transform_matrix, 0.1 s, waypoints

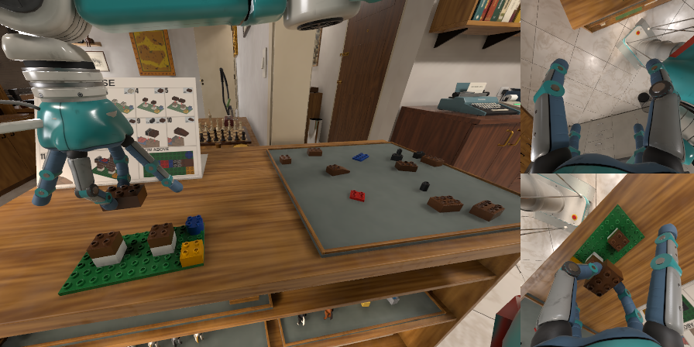R 450 -13 950, 0 1 -100, 93 -38 0, 25, tips 0 -19 122, 86 0 117, 0 19 123, -81 0 120. L 305 326 1307, 0 0 -100, 0 -100 0, 126, tips 0 73 123, 73 0 123, 0 -73 123, -73 0 123. Base. Head -35 28. Camera 151 -53 1098, 72 -51 -46, -58 -82 0
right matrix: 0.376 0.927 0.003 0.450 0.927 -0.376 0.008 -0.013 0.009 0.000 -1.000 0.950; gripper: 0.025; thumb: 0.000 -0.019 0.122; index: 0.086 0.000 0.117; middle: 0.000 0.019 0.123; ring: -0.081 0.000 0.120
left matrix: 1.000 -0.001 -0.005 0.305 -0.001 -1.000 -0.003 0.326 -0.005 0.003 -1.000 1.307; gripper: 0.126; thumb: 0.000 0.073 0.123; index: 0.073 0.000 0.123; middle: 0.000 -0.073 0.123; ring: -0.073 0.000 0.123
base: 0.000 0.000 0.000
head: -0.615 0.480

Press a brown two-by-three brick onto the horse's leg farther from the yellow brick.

right matrix: 0.381 0.925 0.007 0.452 0.924 -0.381 0.014 0.011 0.016 0.001 -1.000 0.944; gripper: 0.010; thumb: 0.000 0.009 0.102; middle: 0.000 -0.020 0.090; ring: -0.087 0.000 0.116
left matrix: 1.000 0.000 -0.001 0.305 0.000 -1.000 0.000 0.327 -0.001 0.000 -1.000 1.307
head: -0.599 0.482
